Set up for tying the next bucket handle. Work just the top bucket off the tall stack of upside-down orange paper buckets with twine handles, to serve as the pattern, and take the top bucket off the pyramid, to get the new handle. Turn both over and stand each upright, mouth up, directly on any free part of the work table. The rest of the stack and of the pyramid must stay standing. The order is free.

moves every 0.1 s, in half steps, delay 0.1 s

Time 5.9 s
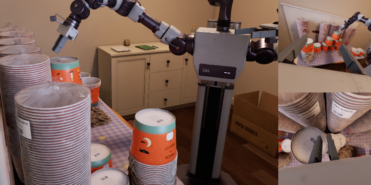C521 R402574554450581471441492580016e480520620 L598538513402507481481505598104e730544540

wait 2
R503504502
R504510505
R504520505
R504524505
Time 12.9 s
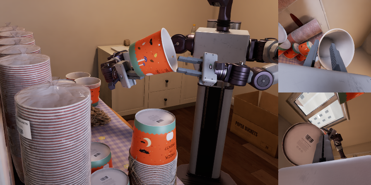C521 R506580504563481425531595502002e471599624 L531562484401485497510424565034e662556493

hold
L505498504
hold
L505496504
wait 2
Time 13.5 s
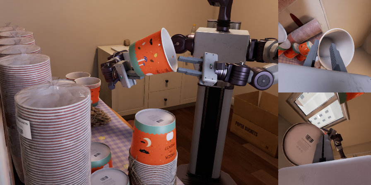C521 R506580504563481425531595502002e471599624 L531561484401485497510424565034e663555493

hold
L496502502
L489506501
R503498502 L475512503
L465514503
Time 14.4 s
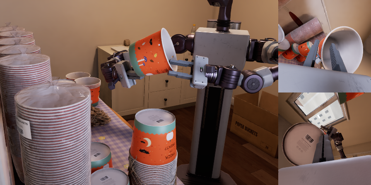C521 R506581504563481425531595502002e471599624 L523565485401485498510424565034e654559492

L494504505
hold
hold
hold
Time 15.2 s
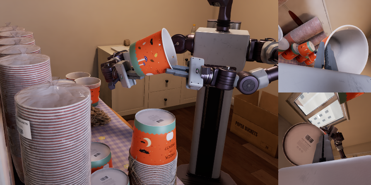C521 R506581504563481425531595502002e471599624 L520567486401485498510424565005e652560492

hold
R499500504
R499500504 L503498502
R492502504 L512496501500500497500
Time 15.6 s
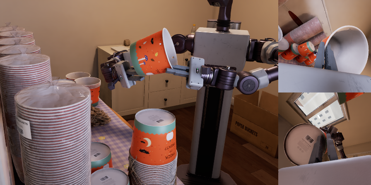C521 R506581504563481425532595502020e471599624 L520566486401484498510424564005e652560492

R481506508 L520496500e512484501
R464508520 L520510500497498490500e513476503
R450504535 L510530507495498481500
R445488556 L495550514493498472500
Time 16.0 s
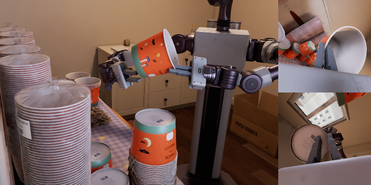C521 R500582506563481425532595502020e471597627 L523568486401489497506425565005e654556493

R450470572 L485564519494498468500
R460460575 L479574521492498464500
R471460568 L479578521491496463500e454460510
R480466553 L479584521490496460500
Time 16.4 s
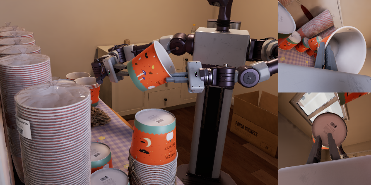C521 R490577519563481425531595502020e472589639 L519581489401511496489428569005e649549494

R486476537 L478586519492496461500
R494486521 L477586517492498458500
L476586515490496460500e422470523
L476584515490496460500e413472529
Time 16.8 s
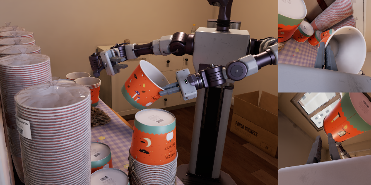C521 R487573525563481425532595502020e473590642 L514598492407537492470438573005e636543497

L476586512492496461500e410484532
L476586512493496460500e405494535
L476588509492496461500e401504540
L474586508490496460500e401520540
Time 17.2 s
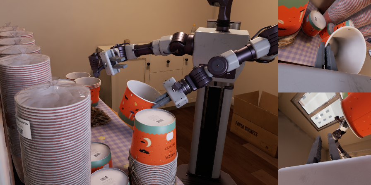C521 R487574525563481425532595502020e473590642 L509616495421560488453453575005e619541504

L475588506490498460500e402544539
L477592507491498463500e414570533
L482600507493496467500e423590532
L488594506495496476500e442598523
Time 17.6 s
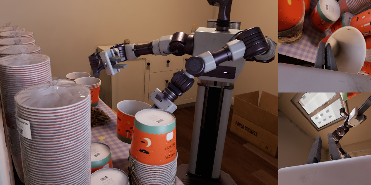C521 R487574525563481425532595502020e473590642 L504632495437576483443470577005e606548509

L495582504497498488500e463586515
L502560501498500496500e482564507
R505498504 L503538502498500499500e491540506
L502518501e494524505
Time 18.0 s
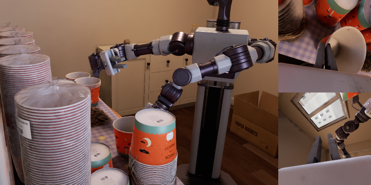C521 R487574525563481425532595502020e473590642 L502649496446582480439478576005e598565512

hold
hold
hold
hold
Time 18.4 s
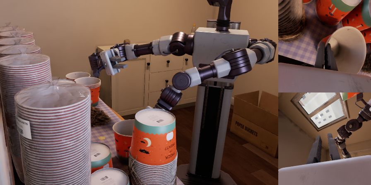C521 R487574525563481425532595502020e473590642 L502651496446582480439479576005e597566512

hold
hold
hold
R504498501
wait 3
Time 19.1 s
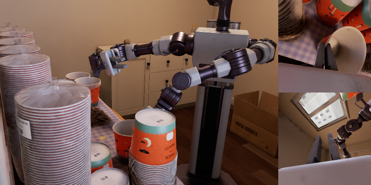C521 R488574525563481425532595502020e473590642 L502651496446582480439479576005e597566512

L502502501502500501500
L500508503504500501500
L499514502506500502500
L497516500506500502500
L500516500506500502500
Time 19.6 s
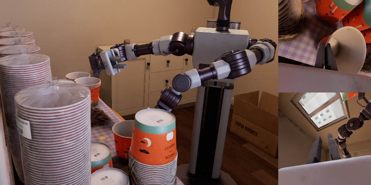C521 R488574525563481425532595502020e473590642 L501653496446582482439476576005e597568512

L502514501
L502508501
L502506501
hold
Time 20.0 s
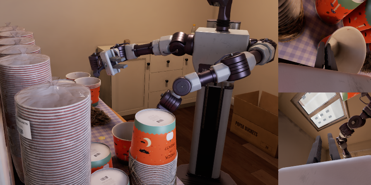C521 R488574525563481425532595502020e473590642 L501656495445582484439474575005e597571513

R503498502
hold
hold
L502498501
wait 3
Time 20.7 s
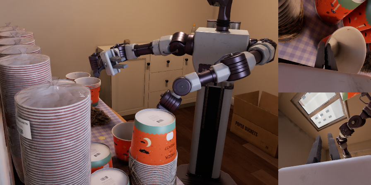C521 R488574525563481425532595502020e473590642 L501656495446582484439474575005e597571513

L503498502500500500528
hold
hold
hold
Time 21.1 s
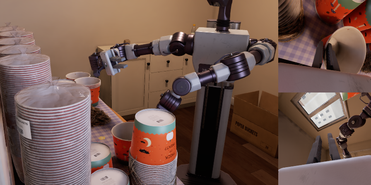C521 R488574525563481425532595502020e473590642 L501656495446583484439474575020e597571513

hold
hold
L504496501
L506488502
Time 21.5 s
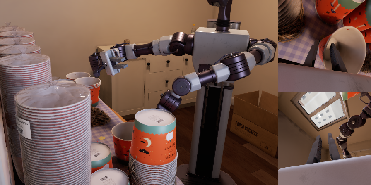C521 R488574525563481425532595502020e473590642 L501656495446582484439474575034e597571513

L508476503
L511456506
L515436504
L516416505
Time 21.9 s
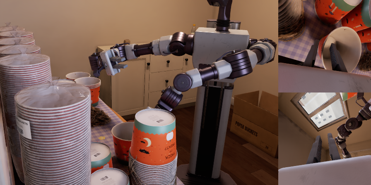C521 R488574525563481425532595502020e473590642 L502648496446582484439474575034e599565511

L517400501499500502500
L516388495496500502500
L518386483494500501482
L519386472490500500500
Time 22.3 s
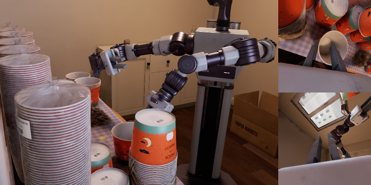C521 R488574525563481425532595502020e473590642 L505628495445581482439475576032e604551509

L519388459486498502500
L516390452485498503500e519432512
L511394446485498503500
L504396435482498504500
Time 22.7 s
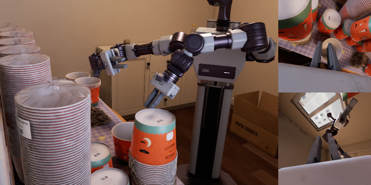C521 R488574525563481425532595502020e473590642 L508607486444578474439482577016e609538511

L494408425481498505500
L482426415479498504500
L473454417481498505500
L470492434485498503500
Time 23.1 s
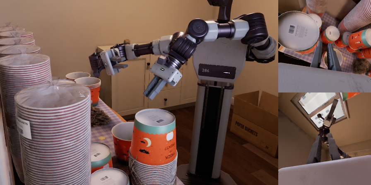C521 R488574525563481425532595502020e473590642 L504592470442573463438490578016e606534515

L476524456
L483530477496500502500
L491524488
hold
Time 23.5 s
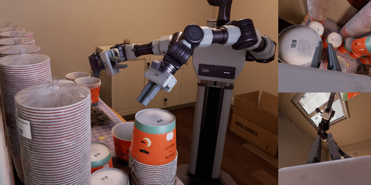C521 R487574525563481425532595502020e473590642 L500596463441571461438492578016e600540516

hold
hold
hold
L505506504
L509514504499498502500
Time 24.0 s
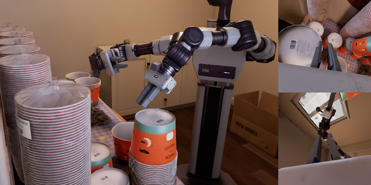C521 R488574525563481425532595502020e473590642 L500597463441571461438492578016e600541516

L509518504
L506516502
L503516502
L503514502
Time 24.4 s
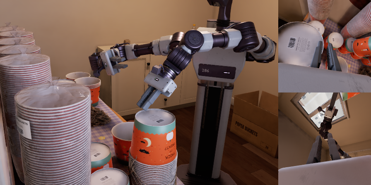C521 R488574525563481425532595502020e473590642 L500600463441570460438492578016e601542514

hold
hold
L503506502501500498500
L503506502501500498484
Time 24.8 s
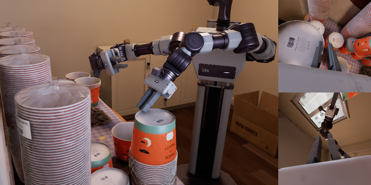C521 R488574525563481425532595502020e473590642 L500601463441570459438492578016e601543514

hold
hold
hold
L504502505
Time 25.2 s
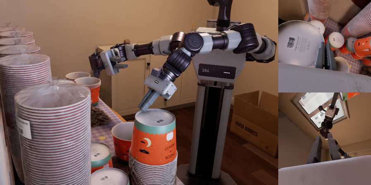C521 R488574525563481425532595502020e473590642 L500602463441570460438492578003e601543514

hold
hold
hold
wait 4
L505494504500504500500
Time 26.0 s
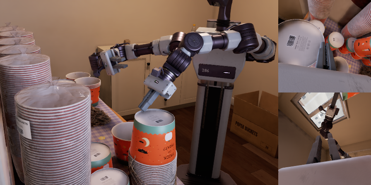C521 R488574525563481425532595502020e473590642 L500602463441570460437492578001e601543514

L506488505500508500500
L508484509500514500500
L511484511500522500500
L513486515500528500500
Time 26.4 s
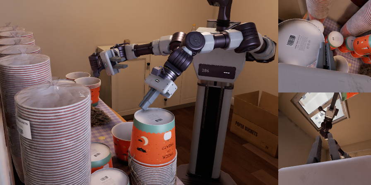C521 R488574525563481425532595502020e473590642 L501600464439570464442492581001e604541512

L516484515500532500500
L518486516500534500500
L519484515499536502500
L519486515499534502500
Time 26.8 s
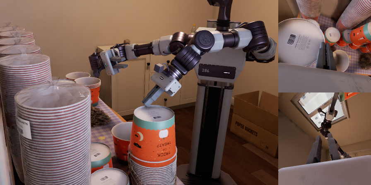C521 R488574525563481425532595502020e473590642 L504598467433571477461492592001e611540508

L519482515500534500500
L520474513500532500500
L519460512500530500500
L514436508500518500500
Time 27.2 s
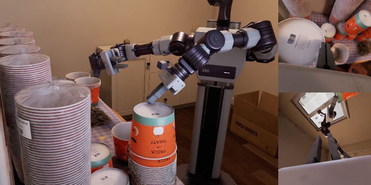C521 R488574525563481425532595502020e473590642 L507594469429570493483493598001e615538507

L506416505500508500500
L502404504
L503402502
L505408504
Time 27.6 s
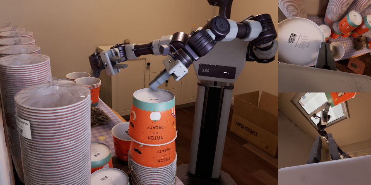C521 R488574525563481425532595502020e473590642 L507578469429570497489493599001e612531512

L506420502
L503440502
L503458502
hold
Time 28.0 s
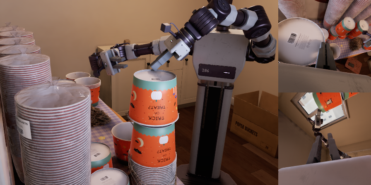C521 R488574525563481425532595502020e473590642 L508563469429571497488493599001e608527517

L505492504
L505498504
hold
hold
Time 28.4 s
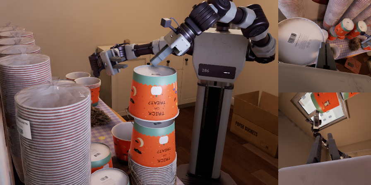C521 R488574525563481425532595502020e473590642 L508562469429570497488493599001e608527517

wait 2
R503496502499502502514 L508496506503500502500
R503494500 L511490509505500506500
R502490497502504501500 L516480512510500510500
R504486495503504502500 L521472516513500513500
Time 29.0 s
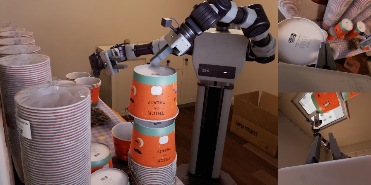C521 R487573525563481424531595502033e473590642 L508561470427569498489490599001e612526515

R502484494505506504500 L526464522518498519500
R500480490504508505500 L529458527523498523500
R500476487505510506500 L533454530526500525500
R499472484508512506500 L533452530528500529500
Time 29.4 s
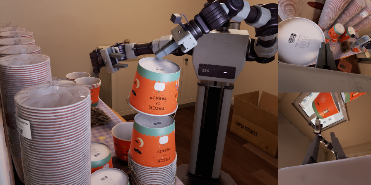C521 R487570523559484421529596503034e473588642 L512554474419559506490476596001e626526508

R498468483508514506500 L530454530530500530500
R497466480508516506500 L530458530530500530500
R499462479508516509500 L527462528528500529500
R498460476508518509500 L526468525528500529500
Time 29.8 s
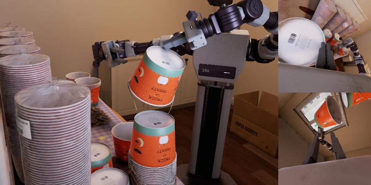C521 R486565519552491415525597506034e471584641 L518546480410540515496456590001e640534500

R499460474508518509500 L525472524530500530500
R503460472510518507500 L524476521530500530500e545568474
R509460469508516509500 L523480520530498530500
R513460467508516509500 L520484520530498530500
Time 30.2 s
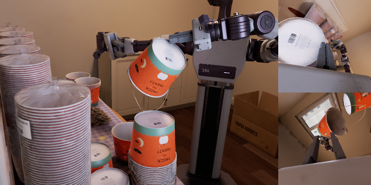C521 R486557513542500409521597509034e469577638 L522540484404518520505439579001e650546495

R516466469508512506500 L518490519530500530500
R520472470505510504500 L516494515528500529500
R521478473503506502500 L513500513528500529500
R521482479 L510502513528500529500
